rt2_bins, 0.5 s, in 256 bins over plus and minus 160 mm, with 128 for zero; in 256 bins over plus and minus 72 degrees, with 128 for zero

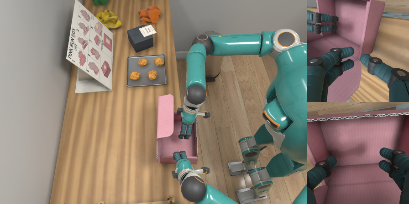R 506 -38 102, 16 1 -99, 20 98 4, 69, tips 0 -44 146, 12 43 147, -12 43 147. L 560 126 148, 4 -64 -76, 9 76 -64, 9, tips 0 12 144, 12 -14 146, -12 -13 146. Base. Camera 653 468 1115, -3 -54 -84, -99 15 -5

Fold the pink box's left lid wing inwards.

0 131 137 74 124 126 127 115 128 128 128 128 128 128 128 128 128 199 145 119 103 136 140 235 128 136 132 128 124 130 128 123 130 128 128 128
